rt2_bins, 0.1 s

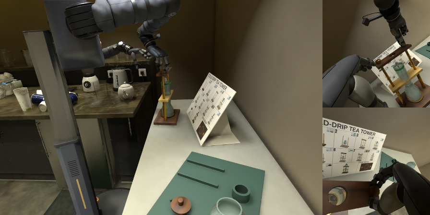R 432 -15 1181, 0 0 -100, 41 -91 0, 28, tips 13 24 124, 24 67 125, 6 67 125, -10 43 56, -22 42 51. L 405 257 1190, 20 -52 -83, -53 65 -54, 96, tips 15 12 123, 21 -106 124, 4 -106 125, -13 -107 122, -28 -104 102. Camera 27 -992 1383, 34 86 -37, 92 -39 -7

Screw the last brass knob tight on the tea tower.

0 128 127 128 128 128 164 176 128 128 128 128 128 128 128 128 128 128 127 131 128 127 132 128 128 128 128 128 128 0 128 128 128 128 128 128 128 128 128 128 128 128 128 128 128
